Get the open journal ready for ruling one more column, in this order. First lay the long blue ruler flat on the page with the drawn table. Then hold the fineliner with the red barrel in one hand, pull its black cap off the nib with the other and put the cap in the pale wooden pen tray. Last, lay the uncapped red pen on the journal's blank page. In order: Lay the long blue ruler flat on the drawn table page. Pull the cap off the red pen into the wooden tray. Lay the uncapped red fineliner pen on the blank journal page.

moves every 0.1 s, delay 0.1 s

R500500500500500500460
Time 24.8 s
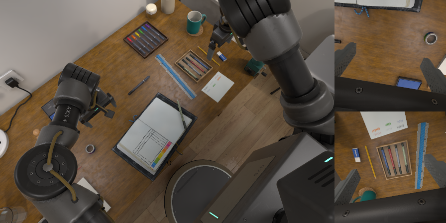C570 R558676378500600500429500429110e544572326 L441691312500600500429500429110e447606252

R499501503502498500460
R498503507504496501460
R496506514508492502460
R494509521513487503472
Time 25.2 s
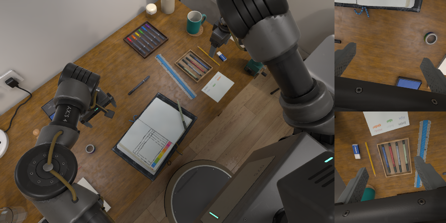C570 R557678381498600506434503425064e543573326 L441691312500600500429500429110e447607252

R492511526517483502500
R491512530519481501500
R490512531520481500500
R490512531521481500500
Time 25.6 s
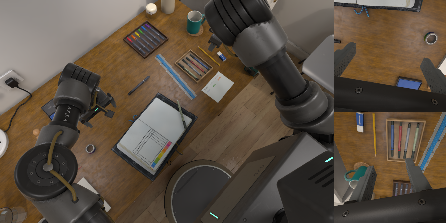C570 R553682393492595529454523414051e537580326 L441691312500600500429500429110e447607252

R491512531522480499500
R491511530522480497500
R491510530522480495500
R491510529522480494500
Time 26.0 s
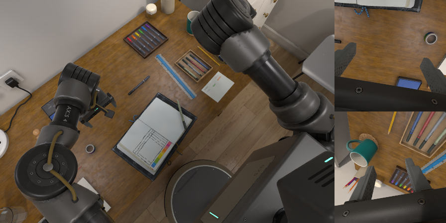C570 R550687404485585551477547415051e533588328 L441691312500600500429500429110e447607252

R492509528522479492500
R493509527523479490500e492532507
R493508526523478488500e493534507
R494507525523478486500
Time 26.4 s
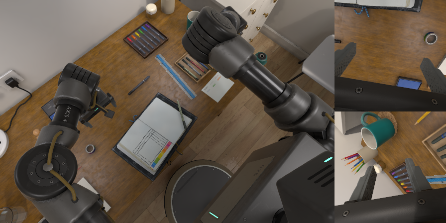C570 R546691416476568569509573432051e529601331 L441691312500600500429500429110e447607252

R495505523523476484500
R496504519523475482500
R498502516524474479500
R499500512523473477500
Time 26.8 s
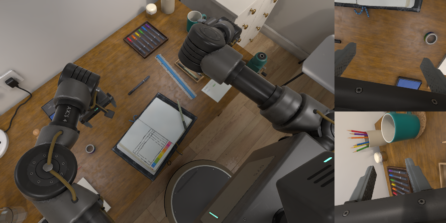C570 R544693426463549579552581473051e527621334 L441691312500600500429500429110e447607252

R500497507522473476500
R501495504522473475500
R500492501523472473500e503562494
R499490498523472473500e508569492
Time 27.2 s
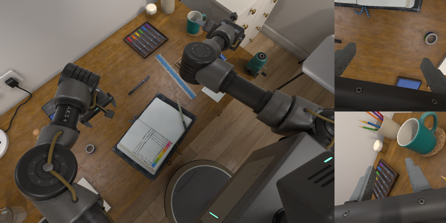C570 R545691428449541575579556523051e528642334 L441691312500600500429500429110e447606252

R497487496523473472500e513569489
R495484495524474471500
R490480494524474470500
R486476493525475468500
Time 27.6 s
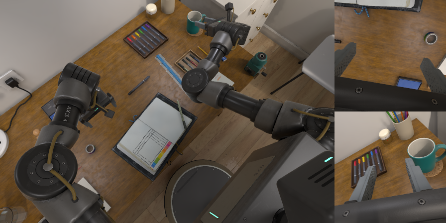C570 R542684426439542567576507565051e535669329 L441691312500600500429500429110e447607252

R481473494525477466500
R476470496524479465500
R472469497522481466500
R470471497521483466500
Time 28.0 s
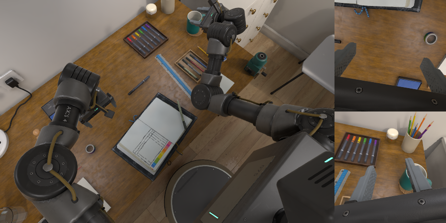C570 R532673424442552563541452577051e548686329 L441691312500600500429500429110e447607252

R470474496520484467500
R472478496518486469500
R477482496514489476500
R484488497510492483500
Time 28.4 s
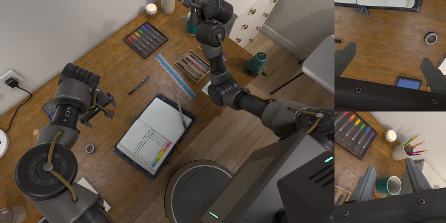C570 R520666422455560566497425566051e565689340 L441691312500600500429500429110e447607252

R491491499507495490500
R497495500
hold
hold
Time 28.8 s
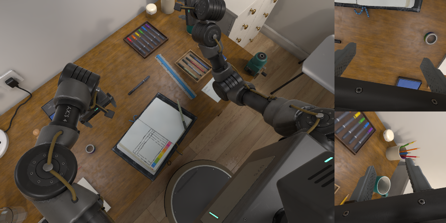C570 R518664421458560568487422561051e567688343 L441691312500600500429500429110e447607252

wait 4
R501499500
hold
R500499500
hold
R499499500500499499500
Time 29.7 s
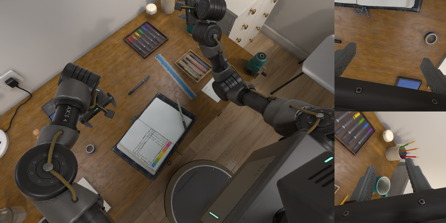C570 R518663422457560568488422561051e567688343 L441691312500600500429500429110e447607252

R496498499503498495500
R491497497506495489500
R486496494510491480500
R482497491514487474500
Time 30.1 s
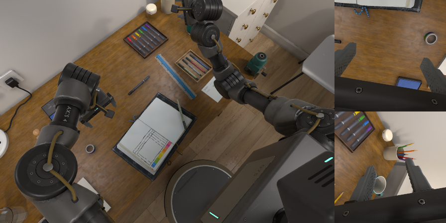C570 R514662420462561570471421553051e570685347 L441691312500600500429500429110e447607252

R482504487518484470500
R484511483520482467500
R488519479521480466500
R493524478521479467500
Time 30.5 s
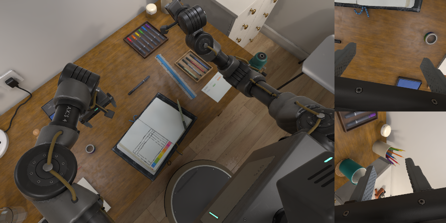C570 R508666414472555578427435520051e581682353 L441691312500600500429500429110e447607252

R496529477521478467500
R498531476521478468500
R499532476521478468500
R501533477521477467500
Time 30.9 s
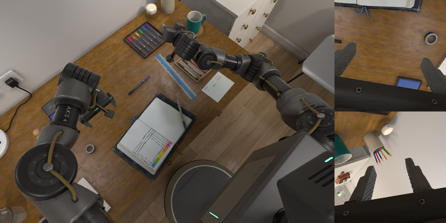C570 R507679404470543585405476479051e597675361 L441691312500600500429500429110e447607252

R502530480519477466500
R502527482518476466500
R501522485518475466500
R501517489517475467500
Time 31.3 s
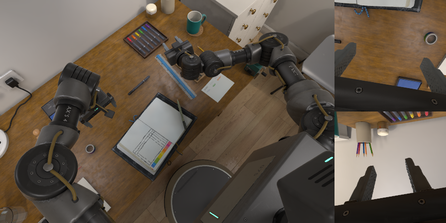C570 R508689398463537585416525452051e603661368 L441691312500600500429500429110e447607252

R500512492516475467500
R500508494515475467500e507477505
R499505496515475468500e508478505
R499503498514475469500e508479504
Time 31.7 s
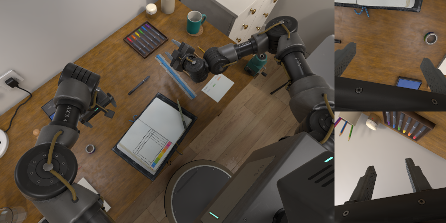C570 R507694395449538577466573441051e605645372 L441691312500600500429500429110e447607252

R499503499513475470500
R499502500513474471500
R499503499512474472500e503475503
R500504499511475473500
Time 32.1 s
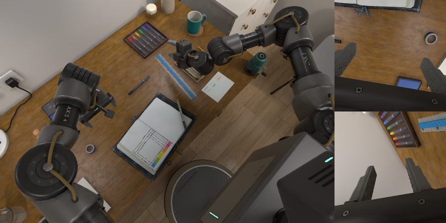C570 R507695395442547566515586452051e608639373 L441691312500600500429500429110e447606252

R500506498510475473500
R502508497508476473500
R503511495506477474500
R503513494505477475500
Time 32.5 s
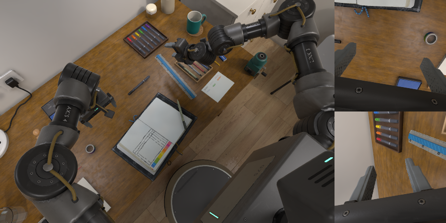C570 R508698394442564551565574480051e606628374 L441691312500600500429500429110e447607252

R503514493503478476500
R504515493502479476500e477483499
R505516492501480477500
R506517491499480477500
